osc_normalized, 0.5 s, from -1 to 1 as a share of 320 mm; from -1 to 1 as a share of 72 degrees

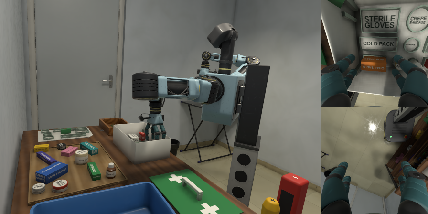R 263 -394 328, 0 0 -100, 0 100 0, 112, tips 19 -66 131, 19 66 131, -19 66 131, -19 -66 131. L 310 199 81, -10 5 -99, 85 -51 -11, 83, tips 19 49 131, 19 -50 131, -19 -50 131, -19 50 131. Base. Camera -146 1064 439, 44 -88 -19, -88 -47 8

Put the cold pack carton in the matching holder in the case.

[0.000, 0.000, 0.000, 0.000, 0.000, 0.000, -1.00, 0.000, 0.000, 0.000, 0.000, 0.000, 0.000, 0.000, 0.000, 0.000, 0.000, 0.000, 0.000, 0.235, 0.162, 0.172, -0.037, -0.005, -0.253, 0.12, 0.000, -0.030, 0.000, 0.000, 0.031, 0.000, 0.000, 0.032, 0.000, 0.000, -0.033, 0.002, 0.000, 0.000, 0.000]
